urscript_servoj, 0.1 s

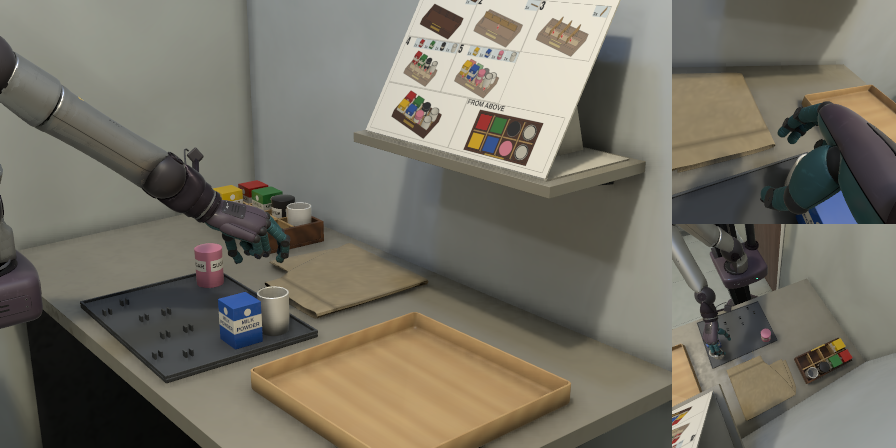R joints 93 39 68 122 -120 19 117, 488 -228 129, 34 20 -92, 72 -68 12, 61, tips 15 9 124, 24 85 125, 6 85 125, -10 40 66, -22 39 59. Torso joints 629. Base. Camera -342 -1607 717, 56 77 -32, 81 -59 -2
servoj([1.6153, 0.6879, 1.1859, 2.1323, -2.0934, 0.3238, 2.0406])
rq_move(93)
set_thumb([0.015, 0.009, 0.124])
set_index([0.024, 0.085, 0.125])
set_middle([0.006, 0.085, 0.125])
set_ring([-0.010, 0.040, 0.066])
set_little([-0.022, 0.039, 0.059])
set_torso([0.629])
set_base([0.000, 0.000, 0.0000])

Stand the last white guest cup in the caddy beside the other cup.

servoj([1.6735, 0.6484, 1.1160, 2.0976, -1.9679, 0.2653, 2.0641])
set_thumb([0.015, 0.008, 0.124])
set_middle([0.006, 0.086, 0.125])
set_little([-0.021, 0.039, 0.059])
